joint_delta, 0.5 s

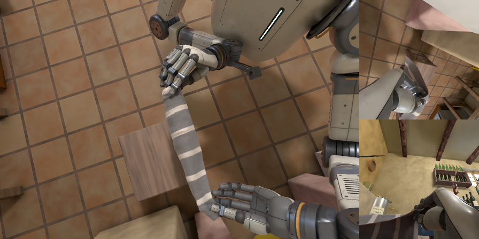R joints 15 16 -82 130 -105 -95 84, 339 -44 577, 99 -10 -10, 6 -38 92, 0, tips 16 47 123, 26 54 127, 6 43 124, -13 47 122, -28 49 109. L joints 42 42 -4 107 79 -102 149, 484 176 574, 46 -86 -20, -1 -23 97, 0, tips 14 -41 125, 23 -50 126, 4 -50 125, -12 -47 122, -28 -49 109. Torso joints 60. Camera 431 51 977, -12 -10 -99, -60 80 -1

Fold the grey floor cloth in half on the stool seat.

R501497500503500501497500t503528485i493480491m499495497r500500500l500500500 L512507490493510499500500t505467484i496519491m501508496r500499500l500501500
